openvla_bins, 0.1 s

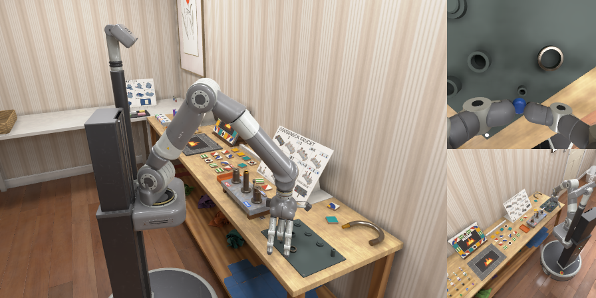R 228 335 1196, 1 92 39, -28 38 -88, 8, tips 0 -19 158, 30 110 168, 0 13 160, -30 109 169. Base. Camera 822, -1 -92 -39

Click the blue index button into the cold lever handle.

125 111 130 128 128 128 0 128 128 128 128 128 128 128 128 128 128 126 129 128 128 128
